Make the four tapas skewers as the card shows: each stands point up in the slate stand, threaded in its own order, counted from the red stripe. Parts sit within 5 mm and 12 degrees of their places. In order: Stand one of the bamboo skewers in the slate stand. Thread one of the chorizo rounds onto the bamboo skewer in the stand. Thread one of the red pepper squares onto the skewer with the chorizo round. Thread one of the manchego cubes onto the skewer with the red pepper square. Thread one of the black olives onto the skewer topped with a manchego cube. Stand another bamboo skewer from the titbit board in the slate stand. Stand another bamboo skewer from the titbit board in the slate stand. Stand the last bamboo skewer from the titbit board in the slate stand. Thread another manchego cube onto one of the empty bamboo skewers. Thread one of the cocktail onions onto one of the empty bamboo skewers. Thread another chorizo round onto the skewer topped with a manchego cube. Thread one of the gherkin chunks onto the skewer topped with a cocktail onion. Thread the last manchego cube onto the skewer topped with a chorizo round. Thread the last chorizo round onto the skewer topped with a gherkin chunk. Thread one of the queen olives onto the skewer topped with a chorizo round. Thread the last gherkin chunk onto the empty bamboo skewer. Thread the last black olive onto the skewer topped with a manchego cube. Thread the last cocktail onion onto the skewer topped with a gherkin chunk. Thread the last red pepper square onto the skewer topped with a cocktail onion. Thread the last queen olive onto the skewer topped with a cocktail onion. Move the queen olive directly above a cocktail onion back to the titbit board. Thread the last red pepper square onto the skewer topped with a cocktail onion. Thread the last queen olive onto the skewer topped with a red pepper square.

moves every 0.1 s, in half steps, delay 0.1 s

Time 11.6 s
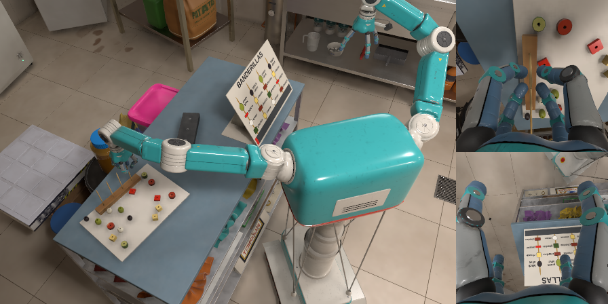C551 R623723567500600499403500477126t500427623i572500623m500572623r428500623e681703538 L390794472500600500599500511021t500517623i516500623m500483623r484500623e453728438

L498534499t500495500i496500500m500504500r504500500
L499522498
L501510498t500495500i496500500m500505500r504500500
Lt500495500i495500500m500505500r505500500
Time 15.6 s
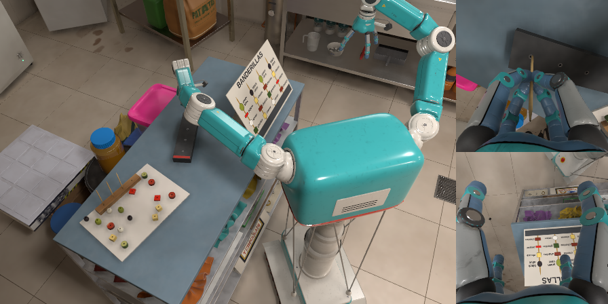C551 R623724567500600499403500477126t500427623i572500623m500572623r428500623e681703538 L445792559500600500584500446001t500507623i508500623m500492624r493500623e469730491

L494500498
L489506501
L491506502
L496502501
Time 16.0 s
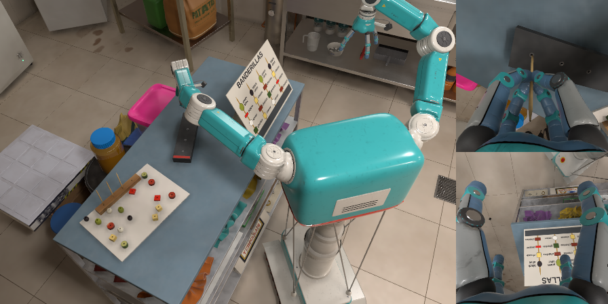C551 R623724567500600499403500477126t500427623i572500623m500572623r428500623e681703538 L443793560500600500584500446001t500507623i508500623m500492624r493500623e470732493

hold
hold
hold
L501500498
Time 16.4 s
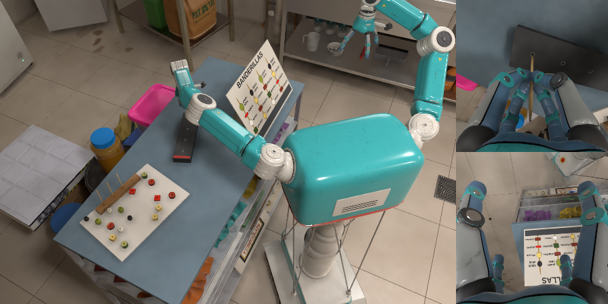C551 R623724567500600499403500477126t500427623i572500623m500572623r428500623e681703538 L443793560500600500584500446001t500507623i508500623m500492624r493500623e470732493

hold
L501502498
L501504498
L501506498
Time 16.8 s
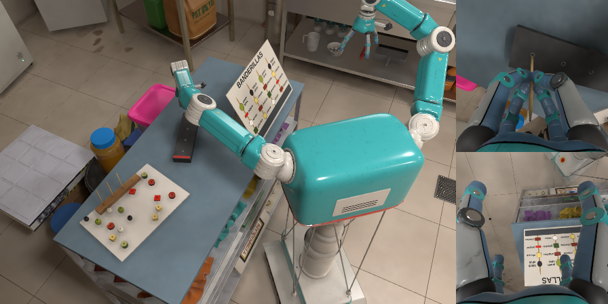C551 R623723567500600499403500477126t500427623i572500623m500572623r428500623e681703538 L443794560500600500584500446001t500507623i508500623m500492624r493500623e470732493

L501506498
hold
hold
hold
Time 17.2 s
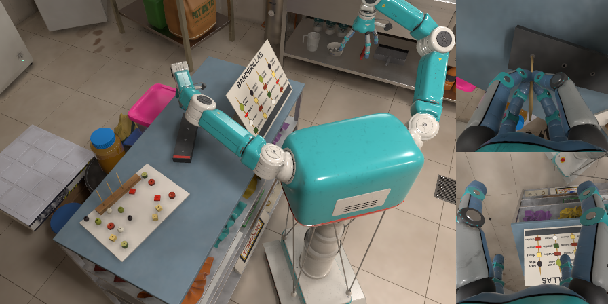C551 R623723567500600499403500477126t500427623i572500623m500572623r428500623e681703538 L443796560500600500584500446001t500507623i508500623m500492624r493500623e470733493

L499502498
L495506497
L495510497
L497512495
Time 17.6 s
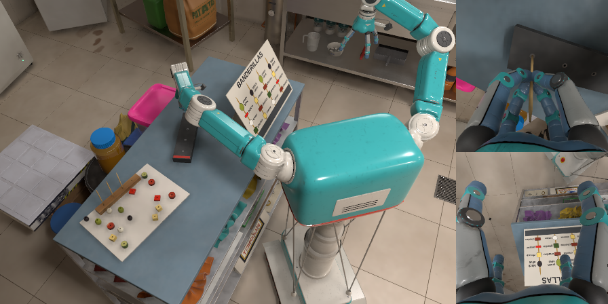C551 R623723567500600499403500477126t500427623i572500623m500572623r428500623e681703538 L442797560500600500584500446001t500507623i508500623m500492624r493500623e469734493

L501512496
L501508498r501500500
L500504500t500499500i499500500m500501500
Lt500501500i501500500m500499500r499500500
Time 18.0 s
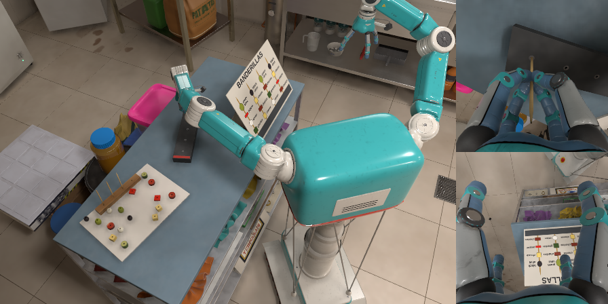C551 R623724567500600499403500477126t500427623i572500623m500572623r428500623e681703538 L442800560500600500584500446001t500507624i508500623m500492624r492500623e469735493

Lt500502500i502500500m500498500r498500500
Lt500504500i504500500m500496500r496500500
Lt500505500i505500500m500495500r495500500
Lt500506500i505500500m500494500r495500500
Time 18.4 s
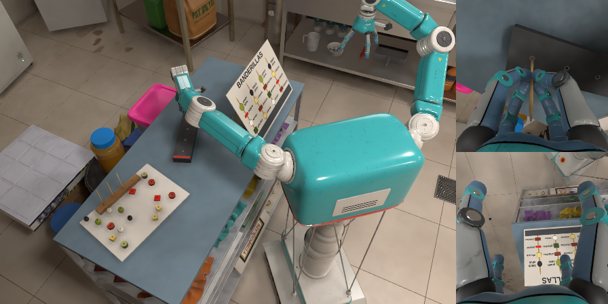C551 R623723567500600499403500477126t500427623i572500623m500572623r428500623e681703538 L442800560500600500584500446008t500511624i511500623m500489624r489500623e469735493

Lr496500500
hold
Lm500499500
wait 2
L501476498
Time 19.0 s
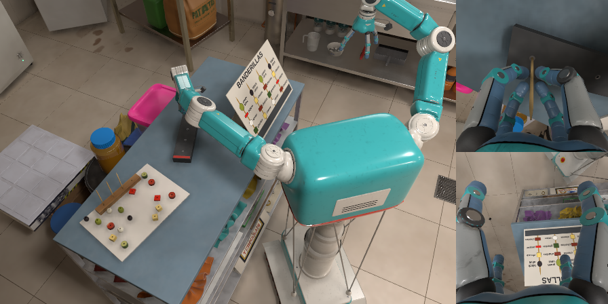C551 R623723567500600499403500477126t500427623i572500623m500572623r428500623e681703538 L442800560500600500584500446017t500515624i514500623m500485624r485500623e469735493

L501450496
L501422496
L500408492i501500500r499500500
L488424468500496500500
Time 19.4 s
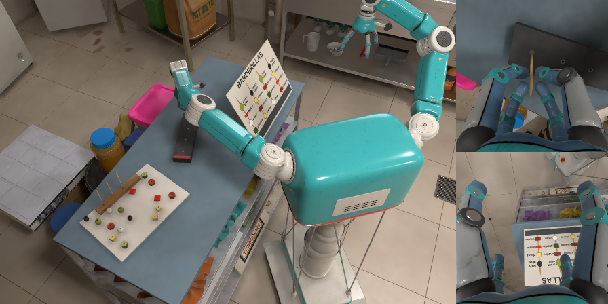C551 R623723567500600499403500477126t500427623i572500623m500572623r428500623e681703538 L442788559500600500584500446017t500515624i514500623m500485624r485500623e470729492

L477456436500490500500t500502500i503500500m500498500r498500500
L467488413500488500500i502500500r498500500
L464510402500488500500t500503500i503500500m500497500r497500500
L464522400500488500500t500503500i503500500r497500500e462486407
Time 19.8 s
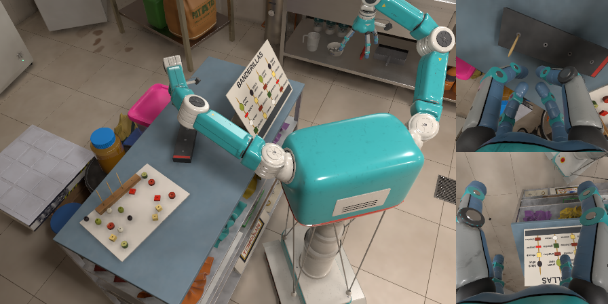C551 R623723567500600499403500477126t500427623i572500623m500572623r428500623e681703538 L437781545499600501587501451020t500517624i517500623m500483624r484500623e461723474

L464524400500488500500i503500500m500497500r497500500e470490409
L466522402501488498500t500503499i503500500m500497499r497500500e473504412
L464522400499488498500i503500500m500497499r497500500e479510414
L462522399498486499500t500503500i503500500m500496500r497500500e487506416
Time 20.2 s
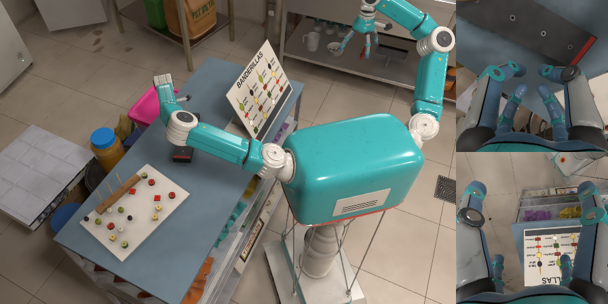C551 R623724567500600499403500477126t500427623i572500623m500572623r428500623e681703538 L428788521500600500592500461027t500520623i520500623m500480623r480500623e455723455

L464522400500486500500t500504500i504500500m500496500r496500500
L464520402500488500500
L462522399500488500500t500504500i504500500m500496500r496500500
L462522401500488500500t500502500
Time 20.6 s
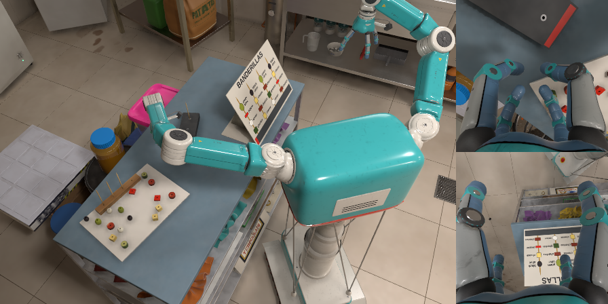C551 R623724567500600499403500477126t500427623i572500623m500572623r428500623e681703538 L420793500500600500595500470035t500524623i524500623m500476623r476500623e454725437

L464522402500488500500m500498500
L467524405500488500500
L467528411500488500500
L474532427500490500500
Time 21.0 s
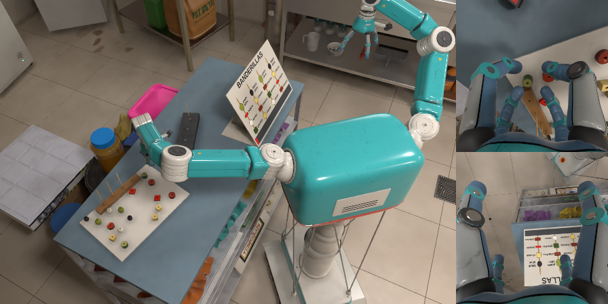C551 R623724567500600499403500477126t500427623i572500623m500572623r428500623e681703538 L414798482500600501597500477038t500525623i526500623m500474623r474500623e456726424

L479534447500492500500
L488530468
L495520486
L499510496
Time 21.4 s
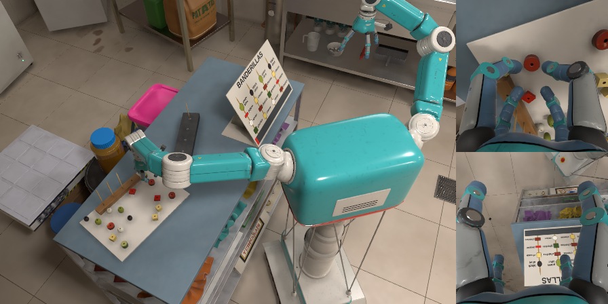C551 R623724567500600499403500477126t500427623i572500623m500572623r428500623e681703538 L410806472500600501598500482038t500525623i526500623m500474623r474500623e456727422

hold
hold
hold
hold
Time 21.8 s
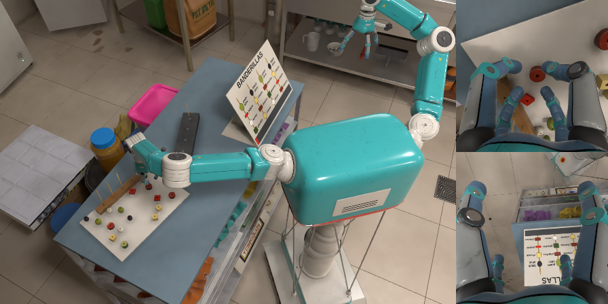C551 R623724567500600499403500477126t500427623i572500623m500572623r428500623e681703538 L410807471500600500598500482038t500525623i526500623m500474623r474500623e456727422

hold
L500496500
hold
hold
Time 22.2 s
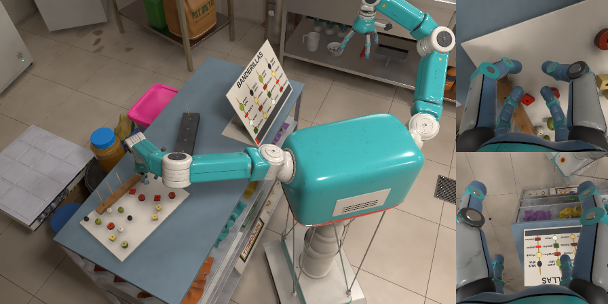C551 R623724567500600499403500477126t500427623i572500623m500572623r428500623e681703538 L410806472500600500598500482038t500525623i526500623m500474623r474500623e456727422

L494498484500496500500
L486498465500492500500
L477496444500488500500
L474496433500486500500e508506471
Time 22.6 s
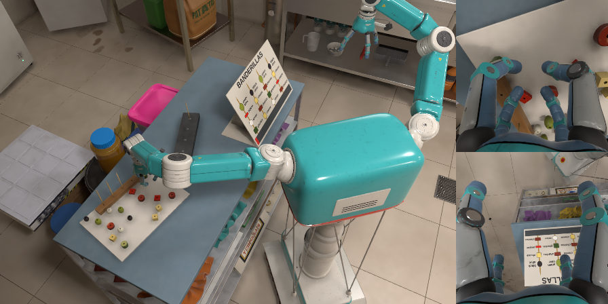C551 R623724567500600499403500477126t500427623i572500623m500572623r428500623e681703538 L408807467500600500599500486038t500525623i526500623m500474623r474500623e457727420

L475498436500486500500
L478498449500490500500
L485498461500494500500
L491496477
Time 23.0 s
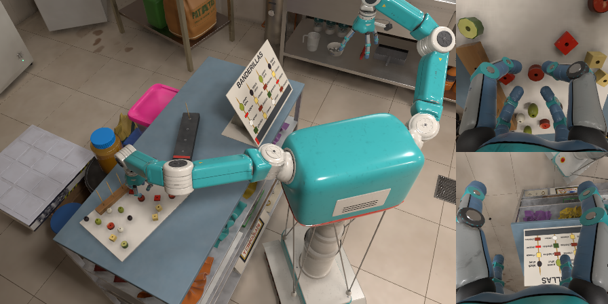C551 R623724567500600499403500477126t500427623i572500623m500572623r428500623e681703538 L403807455500600500600500494038t500525623i526500623m500474623r474500623e458728415

L495496488
hold
hold
hold
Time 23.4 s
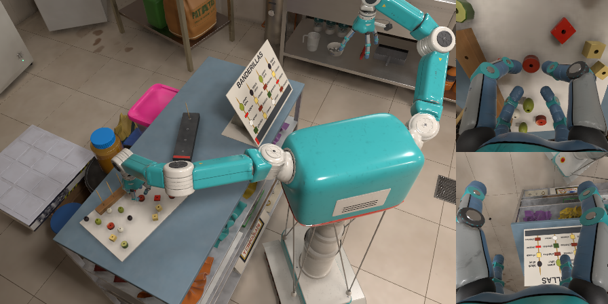C551 R623724567500600499403500477126t500427623i572500623m500572623r428500623e681703538 L402807452500600501600500495038t500525623i526500623m500474623r474500623e458728415

L500514500
L500532500
L500540500
L500536500t500496500i495500500m500504500r504500500
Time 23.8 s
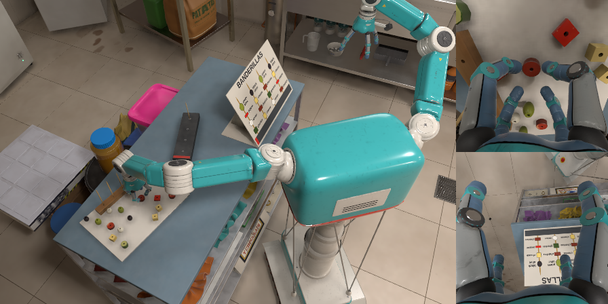C551 R623724567500600499403500477126t500427623i572500623m500572623r428500623e681703538 L402811453500600500600500495038t500525623i526500623m500474623r474500623e457728418

L501526498t500495500m500505500r505500500
L501516498t500495500i495500500m500505500r505500500
L501506498t500495500i494500500m500505500r505500500
Lt500495500i494500500m500505500r505500500
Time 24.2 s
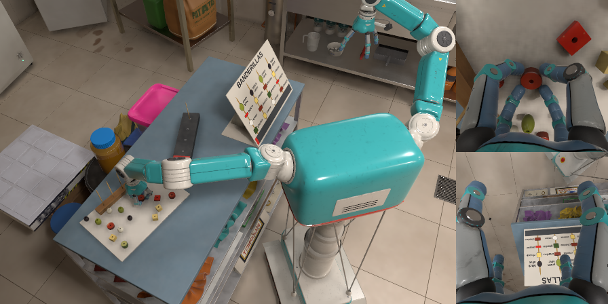C551 R623724567500600499403500477126t500427623i572500623m500572623r428500623e681703538 L402817453500600501600500495028t500520623i521500623m500479623r479500623e456728421

Lt500495500i494500500m500505500r505500500
Lt500499499i497500499m500502499r502500499
L500494500t500495497i491500496m500509496r508500496
L500476500t500491495i485500492m500515493r514500493
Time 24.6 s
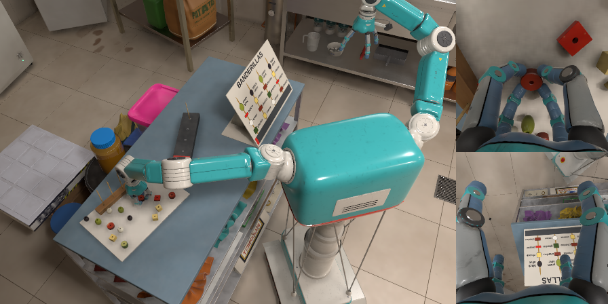C551 R623724567500600499403500477126t500427623i572500623m500572623r428500623e681703538 L402817453500600501600500495024t500518623i519500624m500481624r481500623e456728420

L501452502t500488494i482500490m500518491r517500491
L509430515
L516418535i483500491r516500492
L525432564
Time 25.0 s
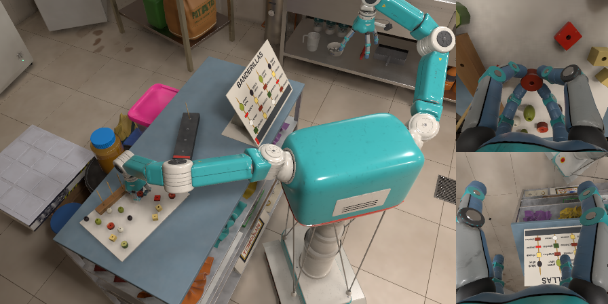C551 R623724567500600499403500477126t500427623i572500623m500572623r428500623e681703538 L403806455500600501600500495022t500517623i518500623m500482623r482500623e458727415

L533454587
L538466599
L538470599
L539472597
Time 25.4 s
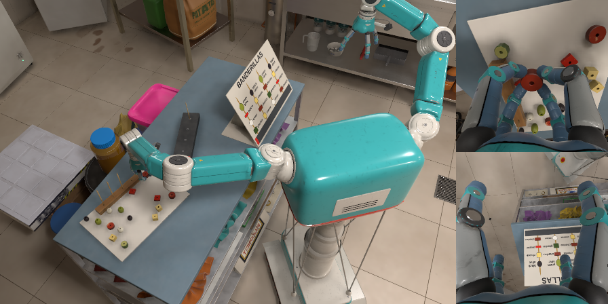C551 R623724567500600499403500477126t500427623i572500623m500572623r428500623e681703538 L410797474500600501600500495022t500517623i518500623m500482623r482500623e456726423

L538472599
L538470599
L538470599
L538470599
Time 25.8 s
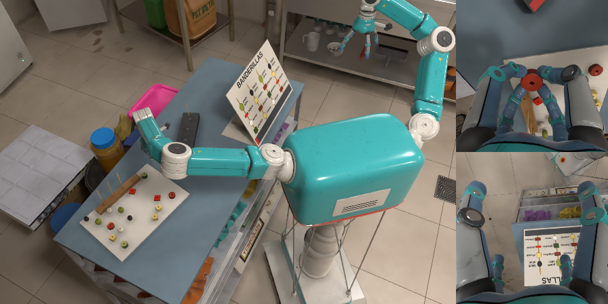C551 R623724567500600499403500477126t500427623i572500623m500572623r428500623e681703538 L418791496500600500600501495022t500517623i518500623m500482623r482500623e454725436

L539472597
L539472597
L538470599
L540470599e515490593
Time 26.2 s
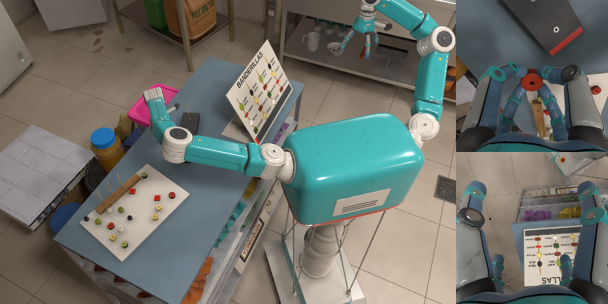C551 R623724567500600499403500477126t500427623i572500623m500572623r428500623e681703538 L426786517500600501600500495022t500517623i518500623m500482623r482500623e454725453

L540470599500500500500
L539470597500500500500
L537472596
L535474590
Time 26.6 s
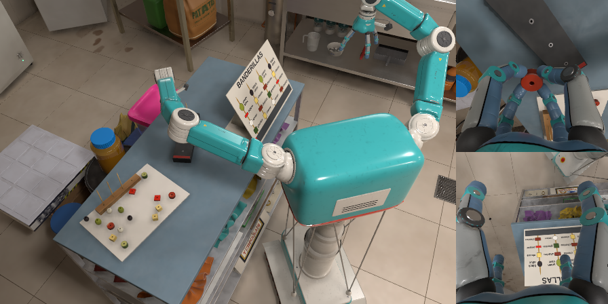C551 R623724567500600499403500477126t500427623i572500623m500572623r428500623e681703538 L434780539500600500600500495022t500517623i518500623m500482623r482500623e460724474

L532474583
L527480565
L519484546
L511488530
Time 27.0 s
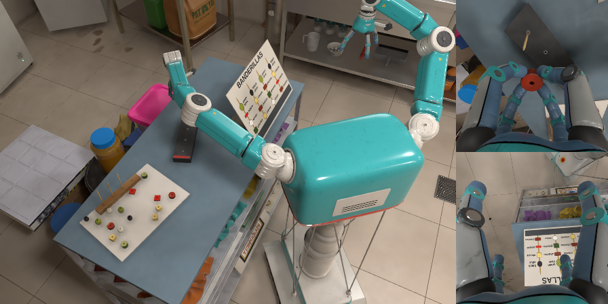C551 R623724567500600499403500477126t500427623i572500623m500572623r428500623e681703538 L441776557500600500600500495022t500517623i518500623m500482623r482500623e469726490

L508492517
L505496505
L502496501
hold
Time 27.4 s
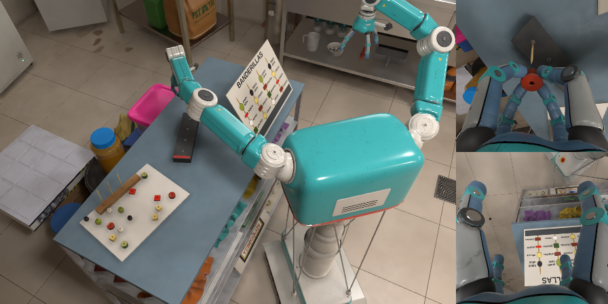C551 R623723567500600499403500477126t500427623i572500623m500572623r428500623e681703538 L442775559500600500600500495022t500517623i518500623m500482623r482500623e472727493

hold
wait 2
L499496496
hold
hold
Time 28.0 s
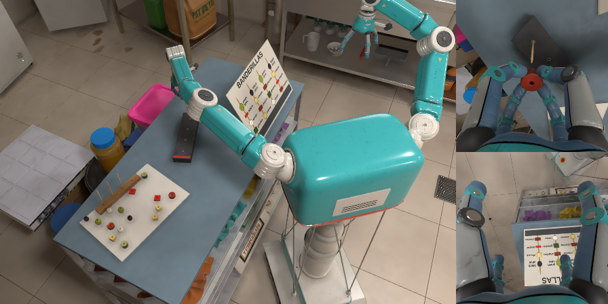C551 R623723567500600499403500477126t500427623i572500623m500572623r428500623e681703538 L442775559500600500600500495022t500517623i518500623m500482623r482500623e472726493

L499498498
hold
hold
L504508501
L505522503
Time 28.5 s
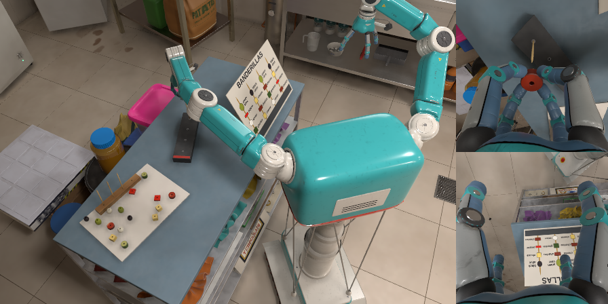C551 R623723567500600499403500477126t500427623i572500623m500572623r428500623e681703538 L442776559500600500600500495022t500517623i518500623m500482623r482500623e472727493

L503532503
L502530501
L501526498
L501522498
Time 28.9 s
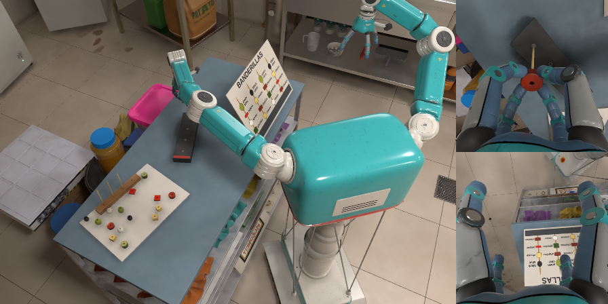C551 R623724567500600499403500477126t500427623i572500623m500572623r428500623e681703538 L442782560500600500600500495022t500517623i518500623m500482623r482500623e470730493

L501522498
L501524498
L503534497
L502540499
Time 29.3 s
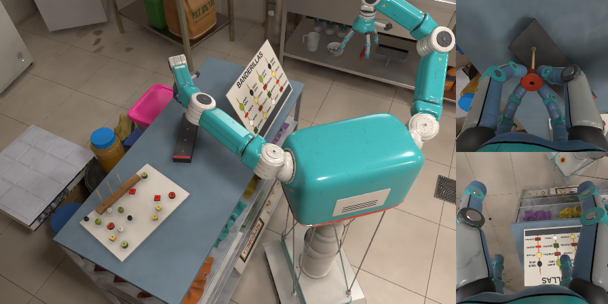C551 R623724567500600499403500477126t500427623i572500623m500572623r428500623e681703538 L443790560500600500600500495022t500517623i518500623m500482623r482500623e469732492

L502544499
L504544499t500492497i487501494m500513494r512501495
L504544499t500497499i495500498m500505498r504500498
L502542499t500501500i501500500m500499500r499500500
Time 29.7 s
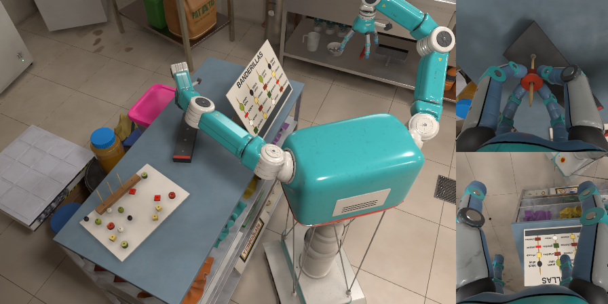C551 R623724567500600499403500477126t500427623i572500623m500572623r428500623e681703538 L443800560500600500600500495023t500518623i518500623m500482623r482500623e469737492

L501528498t500502500i502500500m500498500r498500500
L501512498t500503500i503500500m500497500r497500500
hold
Lm500498500
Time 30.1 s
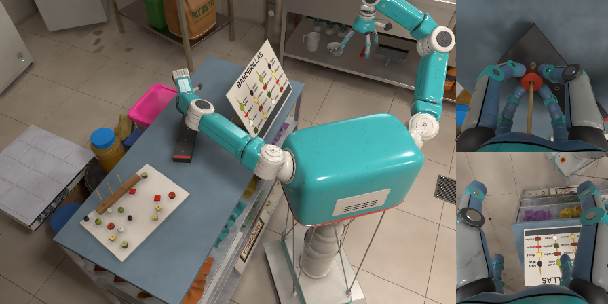C551 R623723567500600499403500477126t500427623i572500623m500572623r428500623e681703538 L443805560500600500600500495029t500521623i521500623m500479623r479500623e468739493

Lt500501500i502500500
Lt500501500m500499500r499500500
L501494498t500502500
L501476498r499500500
